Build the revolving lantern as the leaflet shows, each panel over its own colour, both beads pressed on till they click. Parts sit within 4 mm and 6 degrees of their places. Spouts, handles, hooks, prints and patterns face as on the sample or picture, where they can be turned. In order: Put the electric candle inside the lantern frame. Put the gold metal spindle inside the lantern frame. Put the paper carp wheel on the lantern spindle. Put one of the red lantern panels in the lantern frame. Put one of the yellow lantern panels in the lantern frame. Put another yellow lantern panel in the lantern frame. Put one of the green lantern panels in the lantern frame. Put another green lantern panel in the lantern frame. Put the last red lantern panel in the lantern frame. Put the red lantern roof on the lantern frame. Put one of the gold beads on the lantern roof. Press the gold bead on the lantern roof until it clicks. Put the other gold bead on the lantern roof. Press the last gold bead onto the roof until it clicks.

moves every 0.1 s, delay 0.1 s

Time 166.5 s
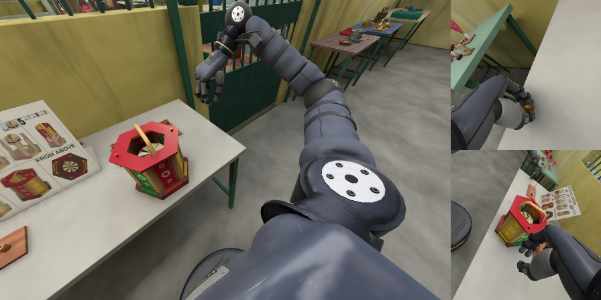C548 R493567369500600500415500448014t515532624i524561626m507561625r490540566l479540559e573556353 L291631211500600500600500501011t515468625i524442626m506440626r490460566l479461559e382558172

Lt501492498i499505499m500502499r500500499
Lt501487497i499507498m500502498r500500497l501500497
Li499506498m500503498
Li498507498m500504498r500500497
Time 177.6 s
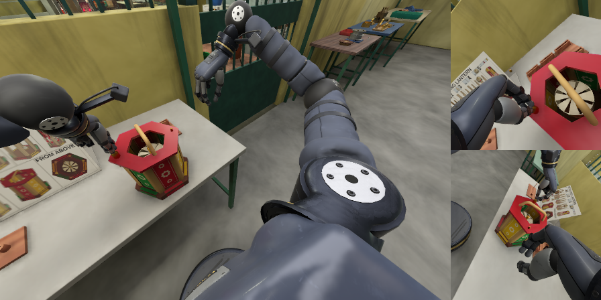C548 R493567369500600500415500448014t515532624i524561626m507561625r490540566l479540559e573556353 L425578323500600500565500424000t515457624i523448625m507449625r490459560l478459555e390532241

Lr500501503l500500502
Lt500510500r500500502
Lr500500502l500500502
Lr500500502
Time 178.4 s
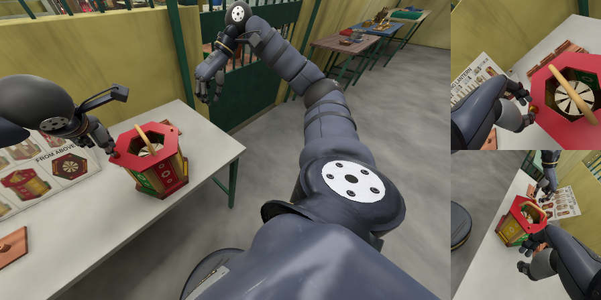C548 R493567369500600500415500448014t515532624i524561626m507561625r490540566l479540559e573556353 L425578323500600500565500424020t515471624i523436625m507436625r490460566l478460559e390532241

L500511500
L500507500
hold
hold
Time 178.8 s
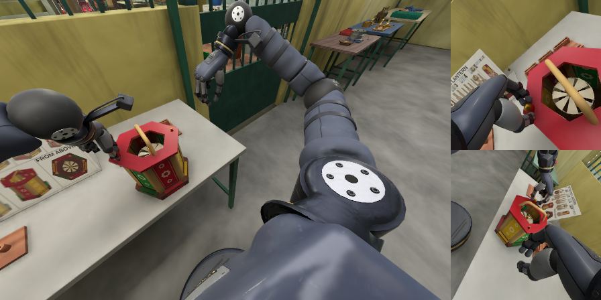C548 R493567369500600500415500448014t515532624i524561626m507561625r490540566l479540559e573556353 L425583323500600500565500424020t515471624i523436625m507436625r490460566l479460559e389534242

hold
Lt500496500i500505500m500504500
hold
Li500505500m500504500
Lt500501500i500506500m500504500
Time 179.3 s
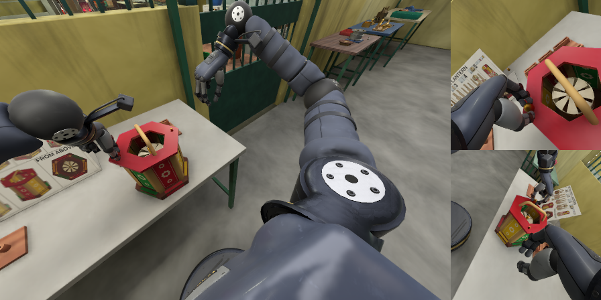C548 R493567369500600500415500448014t515532624i524561626m507561625r490540566l479540559e573556353 L425583324500600500565500424014t515468624i524440626m507439625r490460566l479460559e389535242

Li500501499m500504500
Lt500499500i500502499m499500500
L500499499m500499500
L501497499r500499499l500500499
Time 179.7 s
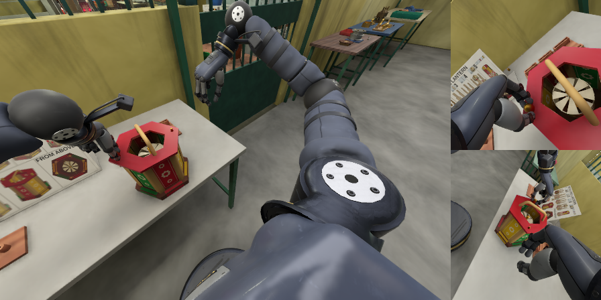C548 R493567368500600500415500448014t515532624i524561626m507561625r490540566l479540559e573556353 L425583324500600500565500424013t515469624i524441625m506441625r490460566l479460559e389535242

L500496499
L500495500
L500495500
hold
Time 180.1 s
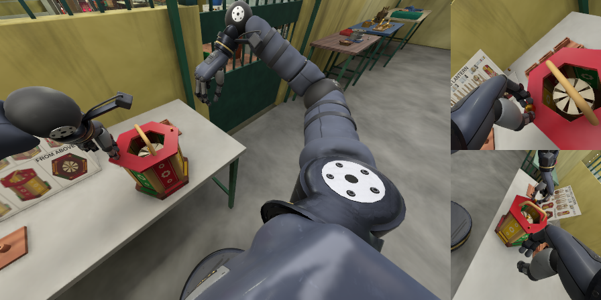C548 R493567368500600500415500448014t515532624i524561626m507561625r490540566l479540559e573556353 L425582323500600500565500424014t515469625i524440626m507440625r490459565l479460558e389534241

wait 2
Lt500499500i500501500
Lt500499500i500499500
Lt500502500i500498500m500498500
Lt500503500i500497500m500497500
Lt500504500i500497500m500496500
Lt500501500i500497500l500500501
Lr500500501
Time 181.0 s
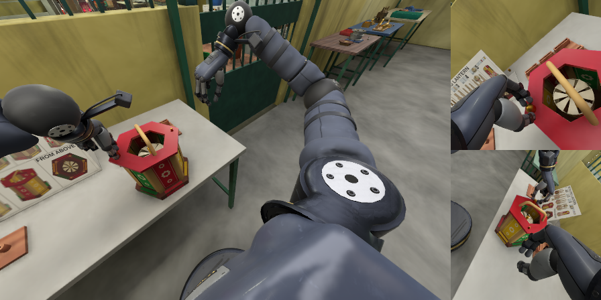C548 R493567369500600500415500448014t515532624i524561626m507561625r490540566l479540559e573556353 L425581324500600500565500424019t515471625i524437626m507437625r490459565l479460558e389534242

hold
L500498499
L500494499
L500488500l500501500
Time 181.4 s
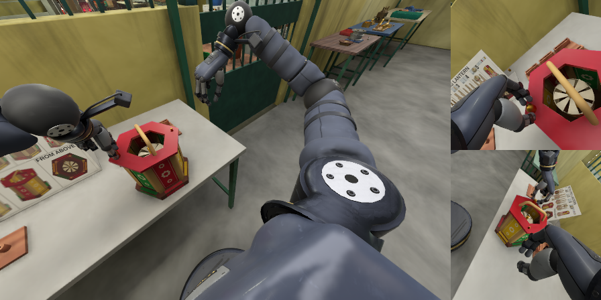C548 R493567369500600500415500448014t515532624i524561626m507561625r490540566l479540559e573556353 L425581323500600500565500424021t515471625i524436626m507435626r490459566l479460559e389534241

L500484500i499500500
L500485500
L500490500
L500494500
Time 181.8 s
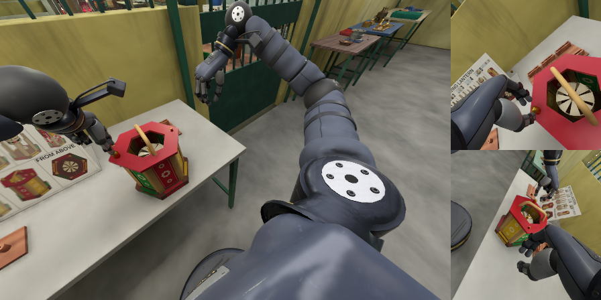C548 R493567369500600500415500448014t515532624i524561626m507561625r490540566l479540559e573556353 L425575323500600500565500424021t515471625i523435626m507435625r490459566l478461559e390531241

hold
hold
hold
R500498500 L500498500e500495499
R500492500e501490500 L500492500e500489499
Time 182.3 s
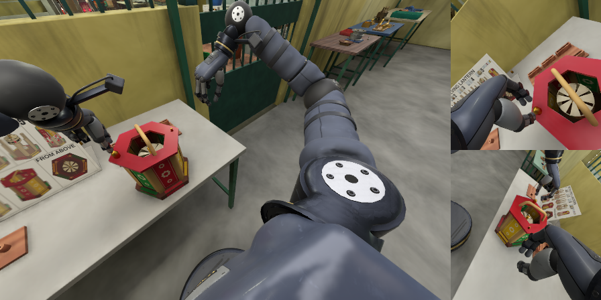C548 R493567369500600500415500448014t515532624i524561626m507561625r490540566l479540559e573556353 L425574323500600500565500424021t515471625i523435626m507435625r490459566l478461559e390530241

R500483499e501482500 L500483500e500482499
R501476499e500479500 L500476499e500478499
R501473499e498478501 L500473499e500477499
R500477500e499479501 L500476500e500479500
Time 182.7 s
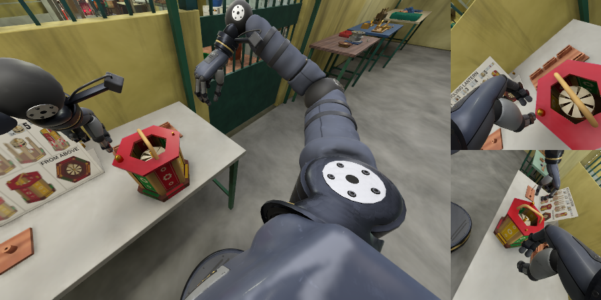C548 R493566368500600500415500448014t515532624i524561626m507561625r490540566l479540559e573555353 L425573323500600500565500424021t515471625i523435626m507435626r490459566l478461559e390529241

R499479500e500479500 L500479500e500480500
R499482500e500480500 L500482500e500481500
R500486500e502483499 L500487500e499483500
Re502491499 Le499491500
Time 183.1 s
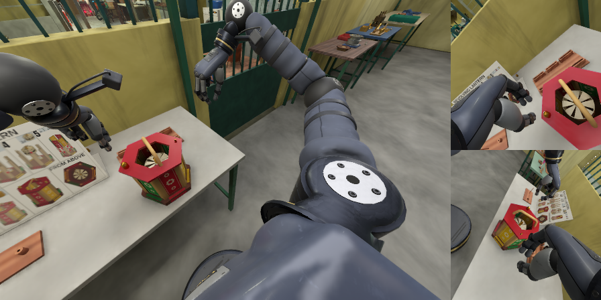C548 R493566368500600500415500448014t515532624i524561626m507561625r490540566l479540559e573555353 L425572323500600500565500424021t515471625i523435626m507435626r490459566l478461559e390529241

hold
hold
hold
hold
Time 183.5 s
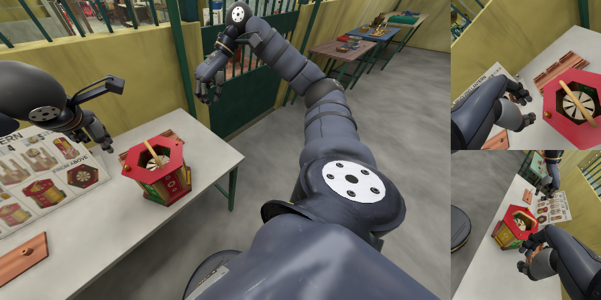C548 R493567368500600500415500448014t515532624i524561626m507561625r490540566l479540559e573556353 L425574324500600500565500424021t515471625i523435626m507435625r490459566l478461559e390530241

B501500501
B503500507
B508500518
B513500530
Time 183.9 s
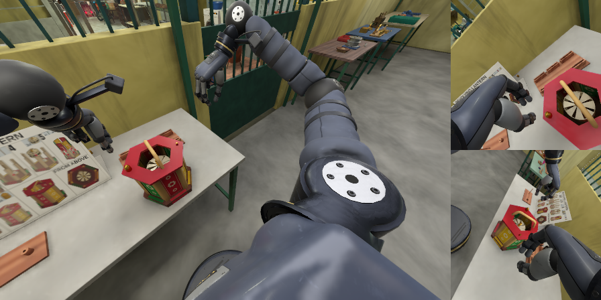C548 R493567369500600500415500448014t515532624i524561626m507561625r490540566l479540559e573556353 L425573324500600500565500424021t515471625i523435626m507435625r490459566l478461559e390530241

L497501500 B518501541
R496501500 B522501551
L498500499 B527501559
B530502565
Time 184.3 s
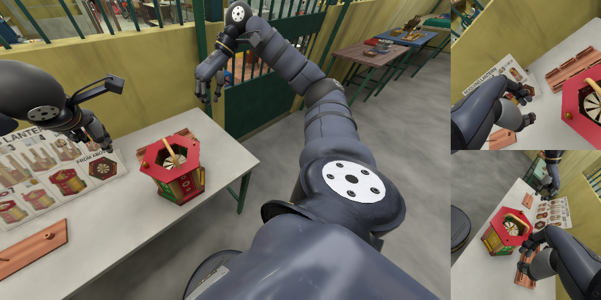C548 R493567368500600500415500448014t515532624i524561626m507561625r490540566l479540559e573556353 L425574323500600500565500424021t515471625i523436626m507435625r490459566l478461559e390530241

L499500500 B532502572
R498500500 L498500499 B534503576
R498499499 B536503579
B537503580
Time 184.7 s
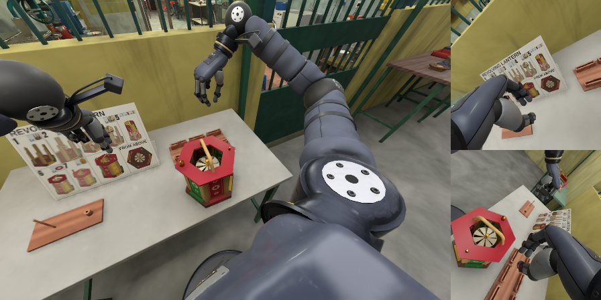C548 R493567368500600500415500448014t515532624i524561626m507561625r490540566l479540559e573556353 L425574323500600500565500424021t515471625i523436626m507435626r490459566l478461559e390530240

B536503579
B535503577
B533503573
B531502566
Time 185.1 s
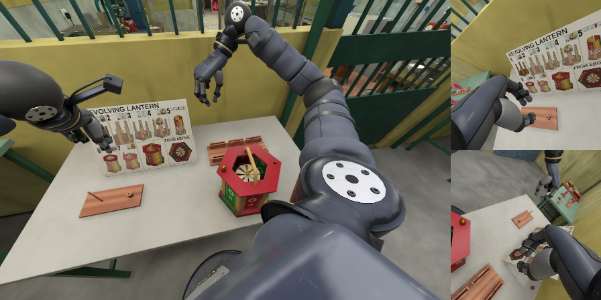C548 R493567368500600500415500448014t515532624i524561626m507561625r490540566l479540559e573556353 L425574323500600500565500424021t515471625i523436626m507435626r490459566l478461559e390530240

B528502559
B525502553
B520502545
R502499499 L501500500 B516501533
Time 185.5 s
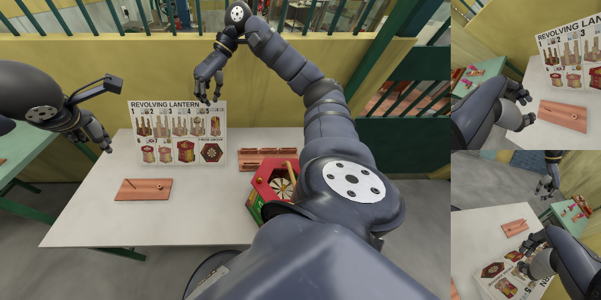C548 R493567368500600500415500448014t515532624i524561626m507561625r490540566l479540559e573556353 L425574323500600500565500424021t515471625i523436626m507435626r490459566l478461559e390530240

B511501522
L503499500 B506501512
R503500500 L503499500
hold
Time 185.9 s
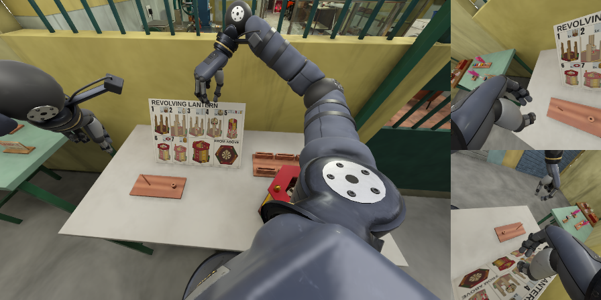C548 R493567368500600500415500448014t515532624i524561626m507561625r490540566l479540559e573555353 L425574323500600500565500424021t515471625i523436626m507435626r490459566l478461559e391530240

hold
hold
L499500500
hold
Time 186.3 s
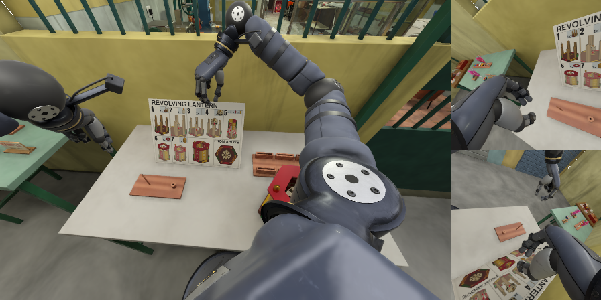C548 R493567369500600500415500448014t515532624i524561626m507561625r490540566l479540559e573556353 L425574323500600500565500424021t515471625i523436626m507435626r490459566l478461559e390530241

hold
hold
R504500506500501500500t500493500i500507500m500507500
R508500514500503500500
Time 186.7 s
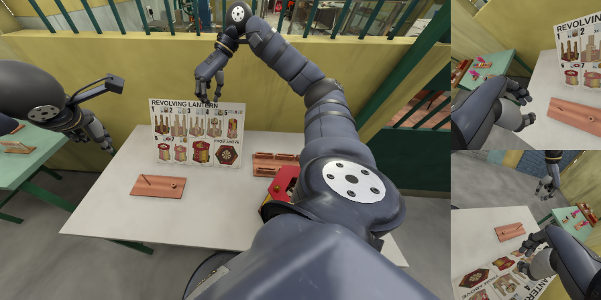C548 R493567369500600500415500448014t515532624i524561626m507561625r490540566l479540559e573556353 L425573323500600500565500424021t515471625i523436626m507435626r490459566l478461559e390530241

R516500526500506500500
R524500535500509500500
R529500539500510500500
R531500539500509500500
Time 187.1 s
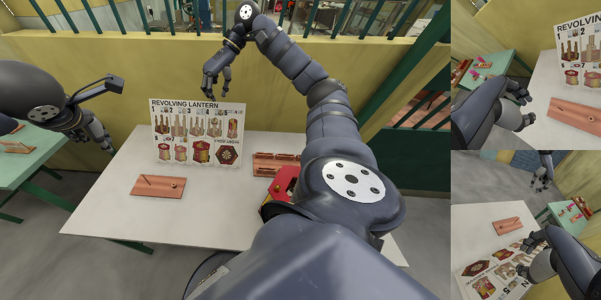C548 R500567379500600500411500455027t515526624i524568626m507568625r490540566l479540559e575555352 L425574323500600500565500424021t515471625i523436626m507435626r490459566l478461559e390530241

R531500537501509500500
R531500534501509499500
R527504528501508499500
R522512523500508500500
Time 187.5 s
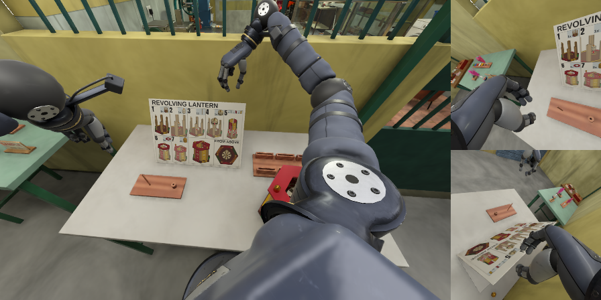C548 R513567395500600500405500468028t515526624i524568626m507568625r490540566l479540559e577555351 L425574323500600500565500424021t515471625i523436626m507435626r490459566l478461559e390530241

R516527520500509500500e511503495
R512540517500509500500
R508546514501509500500
R505549512501509500500
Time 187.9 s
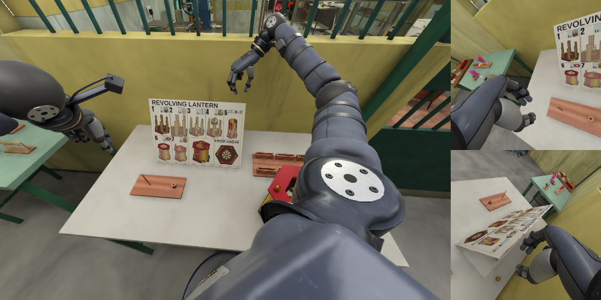C548 R521578404500600499402499480028t515526624i524568626m507568625r490540566l479540559e581556349 L425573323500600500565500424021t515471625i523436626m507435626r490459566l478461559e390530241

R503550510501509500500
R503550509500509500500
R502549509500508500500
R503549510500508500500
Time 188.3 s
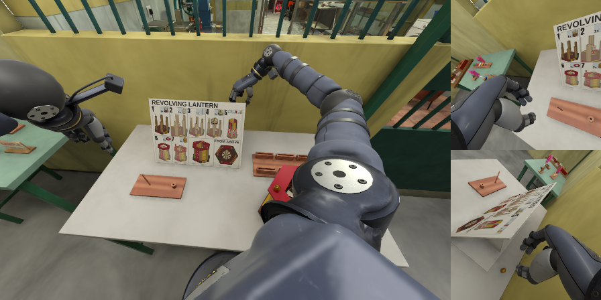C548 R523600409500600500400500494028t515526624i524568626m507568625r490540566l479540559e585561347 L425573323500600500565500424021t515471625i523436626m507435626r490459566l478461559e390530241

R502549510501508500500e499508500
R502547509501508500500
R502540508501507500500
R502533506500506500500
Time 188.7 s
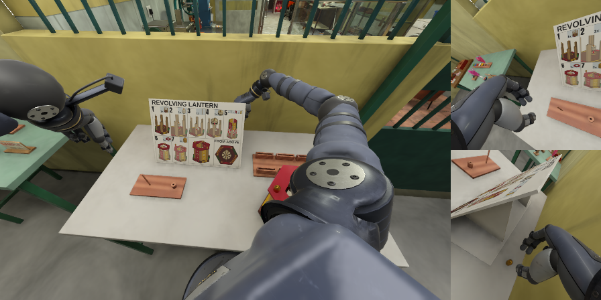C548 R524621413500600500400500506028t515526624i524568626m507568625r490540566l479540559e585565346 L425573323500600500565500424021t515471625i523436626m507435626r490459566l478461559e390530241

R501522504500504500500
R500513502500503500500
R500505501
hold
